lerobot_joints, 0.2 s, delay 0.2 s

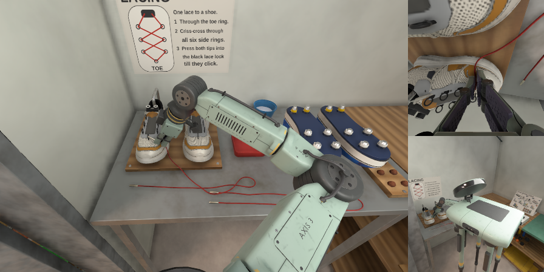R joints 72 88 -73 116 97 -76 -28, 726 -21 88, 35 38 -86, -92 34 -22, 3. Torso joints 600. Base. Head -17 41. Camera 236 -25 517, 72 -22 -66, -29 -96 0
{"j1.pos": 71.6, "j2.pos": 87.6, "j3.pos": -72.8, "j4.pos": 116.0, "j5.pos": 96.9, "j6.pos": -75.7, "j7.pos": -28.2, "grip.pos": 3, "t1.pos": 599.6, "forward.pos": 0.0, "left.pos": 0.0, "turn_left.pos": 0.0, "pan.pos": -17.1, "tilt.pos": 41.3}

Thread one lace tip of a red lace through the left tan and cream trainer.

{"j1.pos": 71.6, "j2.pos": 87.6, "j3.pos": -72.8, "j4.pos": 115.9, "j5.pos": 96.9, "j6.pos": -75.7, "j7.pos": -28.2, "grip.pos": 13, "t1.pos": 599.6, "forward.pos": -0.1, "left.pos": 0.0, "turn_left.pos": 0.0, "pan.pos": -17.1, "tilt.pos": 41.3}
